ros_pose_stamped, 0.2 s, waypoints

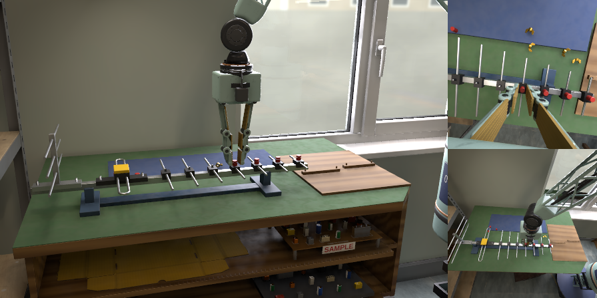R 723 -208 909, 0 0 -100, -100 -2 0, 22. Base. Camera 1046 933 1293, -23 -93 -29, -97 24 0
pose: {position: {x: 0.7232, y: -0.2079, z: 0.9092}, orientation: {x: -0.714, y: 0.700, z: 0.000, w: 0.003}}
gripper: {position: 0.0224}
base: {forward: 0.0000, left: 0.0000, turn_left: 0.000}

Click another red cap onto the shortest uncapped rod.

pose: {position: {x: 0.7233, y: -0.2078, z: 0.9140}, orientation: {x: -0.714, y: 0.700, z: 0.000, w: -0.001}}
gripper: {position: 0.0325}
